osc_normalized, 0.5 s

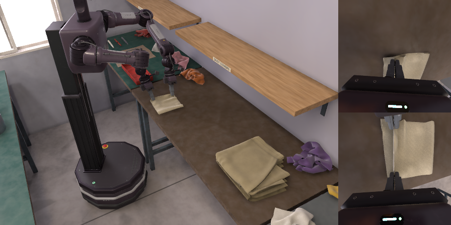R 370 43 26, 29 -16 -94, 41 -87 27, 2. L 493 91 28, 7 -30 -95, 40 -86 31, 2. Base. Camera 642 -1663 1176, -8 80 -59, 100 5 -7

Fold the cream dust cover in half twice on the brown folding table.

[-0.015, -0.002, -0.009, -0.004, -0.002, 0.000, 0.91, 0.003, 0.002, -0.001, -0.008, -0.004, -0.001, 0.90, 0.000, 0.000, 0.000]
